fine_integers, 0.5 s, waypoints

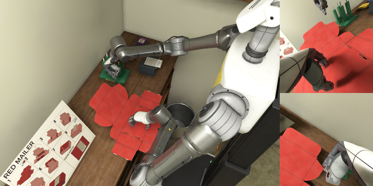R 673 -76 987, -41 6 -91, 91 3 -41, 0, tips 22 47 88, 19 51 134, 6 47 81, -11 43 71. L 426 74 856, 1 -1 -100, -100 -3 -1, 63, tips 12 -12 134, 25 -90 136, 6 -93 137, -11 -90 131. Base. Camera 155 700 2014, 26 -56 -79, -90 -44 2
67286,-7643,98714,-19445,-19820,3511,0,2227,4729,8847,1880,5082,13423,645,4697,8054,-1089,4310,7149,42616,7369,85569,22579,-21827,177,6296,1220,-1197,13449,2455,-8971,13577,642,-9255,13690,-1121,-9015,13136,0,0,0

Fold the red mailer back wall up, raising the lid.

72991,-189,100249,-18078,-23170,-266,0,2235,4724,8733,1858,5152,13499,644,4697,8044,-1091,4310,7138,43938,18043,86230,22262,-21488,1000,7570,1120,-497,13349,2456,-9686,13576,645,-9661,13525,-1119,-9704,13131,10,-13,6
